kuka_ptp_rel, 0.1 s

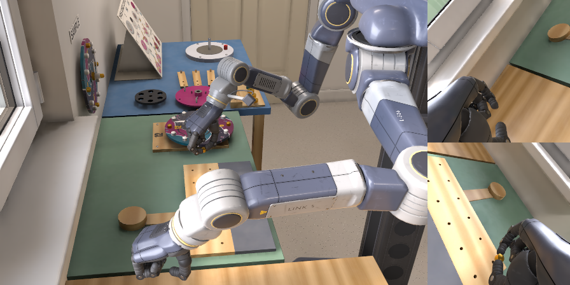R joints 10 18 -40 105 16 -80 -4, 442 0 64, 0 0 -100, 77 63 0, 1, tips 17 35 106, 19 58 107, 7 45 63, -10 43 56, -22 42 51. L joints 87 78 -85 73 99 -61 -38, 476 514 142, 0 0 -100, -95 30 0, 12, tips 17 -28 106, 17 -66 108, 6 -43 74, -10 -40 66, -21 -39 59. Torso joints 595. Base. Camera 358 1080 760, 4 -85 -52, -100 -5 -1

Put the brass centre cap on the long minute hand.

R: PTP_REL {A1 2.45, A2 -1.22, A3 1.60, A4 1.35, A5 -0.22, A6 -0.85, A7 -1.54}
R: GRIP(0.0)
L: GRIP(12.3)
